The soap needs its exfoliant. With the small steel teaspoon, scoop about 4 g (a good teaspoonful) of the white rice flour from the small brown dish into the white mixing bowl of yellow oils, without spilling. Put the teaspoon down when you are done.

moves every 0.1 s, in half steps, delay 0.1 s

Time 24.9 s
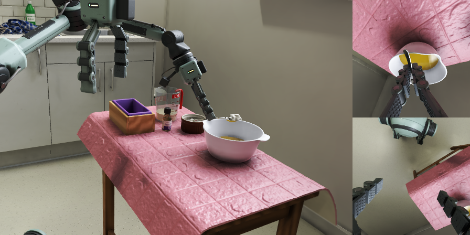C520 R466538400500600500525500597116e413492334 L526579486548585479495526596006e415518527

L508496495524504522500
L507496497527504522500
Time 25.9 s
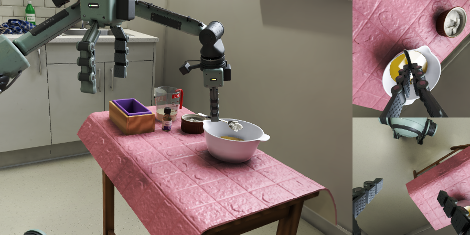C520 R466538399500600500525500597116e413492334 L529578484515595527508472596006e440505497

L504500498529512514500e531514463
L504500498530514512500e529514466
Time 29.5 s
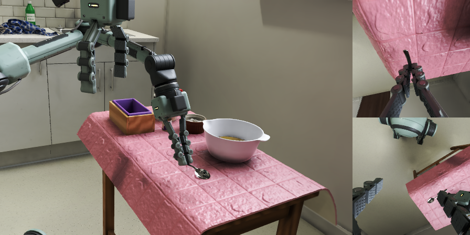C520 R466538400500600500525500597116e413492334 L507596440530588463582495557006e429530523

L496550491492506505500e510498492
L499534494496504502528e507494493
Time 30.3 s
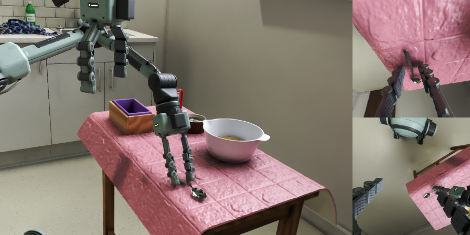C520 R466538399500600500525500597116e413492334 L506605439526587457585500553034e431529522

hold
hold
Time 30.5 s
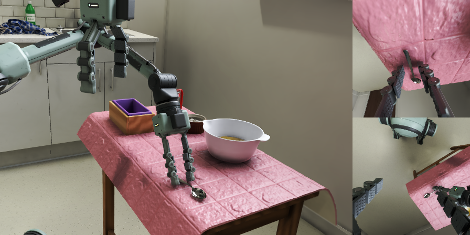C520 R466538399500600500525500597116e413492334 L506605439526586457585500553034e431529522

hold
L499482502500500500510
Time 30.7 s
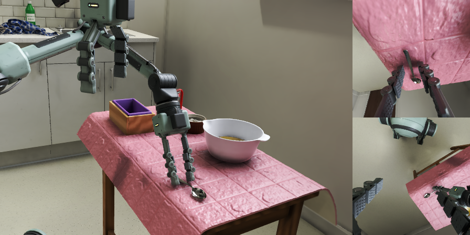C520 R466538399500600500525500597116e413492334 L506605439526586457585500553034e431529522

L497458505
L495434508
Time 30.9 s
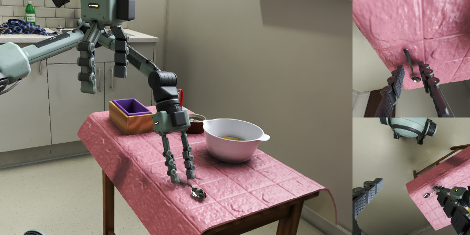C520 R467538399500600500525500597116e413492334 L506602439526586457585500553034e431529522

L491422514
L488420519
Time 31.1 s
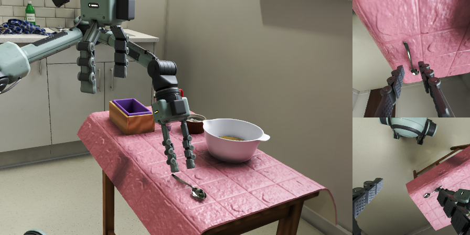C520 R466538399500600500525500597116e413492334 L506594440527586457585500553038e429528523

L487424520
L488440519
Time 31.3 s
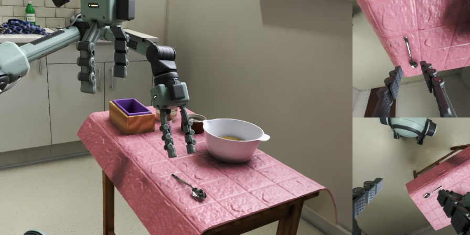C520 R466538399500600500525500597116e413492334 L504585442527586457585500553044e425527525

L491460514
L497480508
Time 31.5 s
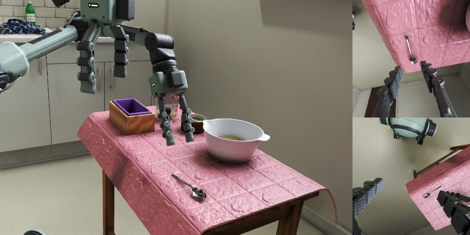C520 R466538399500600500525500597116e413492334 L503579444527586457585500553044e423527527

hold
L500502500
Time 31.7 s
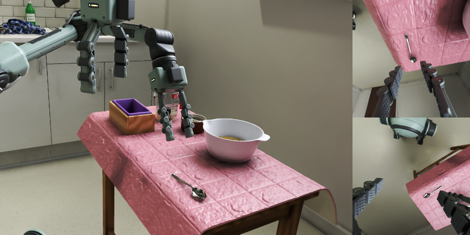C520 R466538399500600500525500597116e413492334 L503578445527586457585500553044e422526527

hold
hold
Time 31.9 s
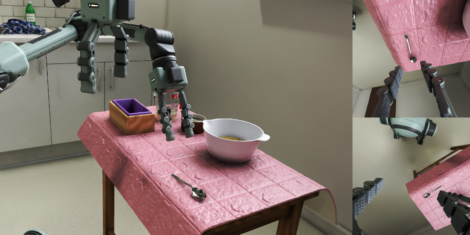C520 R466538399500600500525500597116e413492334 L503578445526586457585500553044e422526527

L500500500
hold
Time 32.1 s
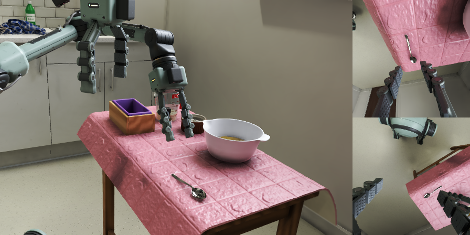C520 R466538399500600500525500597116e413492334 L503578445526587457585500553044e422526527

hold
hold
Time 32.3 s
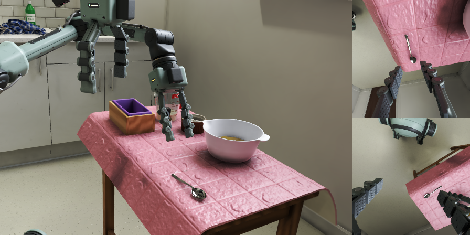C520 R466538399500600500525500597116e413492334 L503578445526587457585500553044e422526527

hold
hold
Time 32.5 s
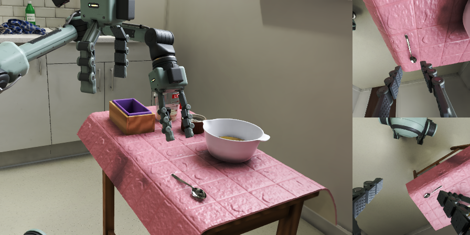C520 R466538399500600500525500597116e413492334 L503578445526587457585500553044e422526527

hold
hold
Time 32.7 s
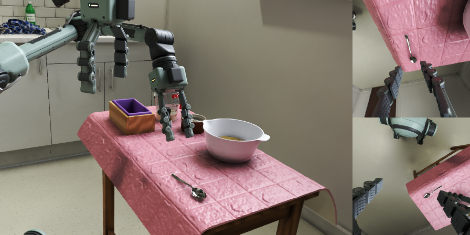C520 R466538399500600500525500597116e413492334 L503578445526587457585500553044e422526527

hold
hold
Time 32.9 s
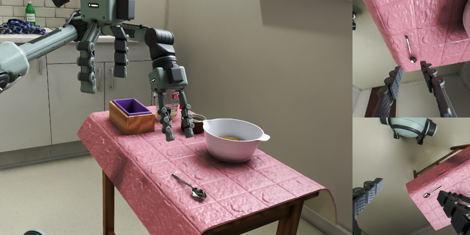C520 R466538399500600500525500597116e413492334 L503578445526587457585500553044e422526527

hold
hold
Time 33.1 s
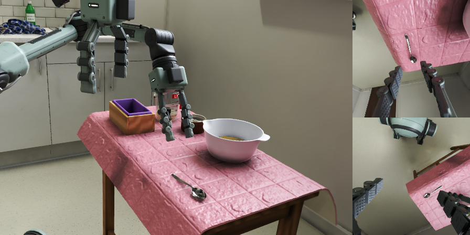C520 R466538399500600500525500597116e413492334 L503578445526587457585500553044e422526527

hold
hold
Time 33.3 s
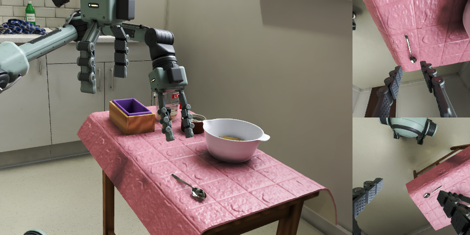C520 R466538399500600500525500597116e413492334 L503578445526587457585500553044e422526527

done
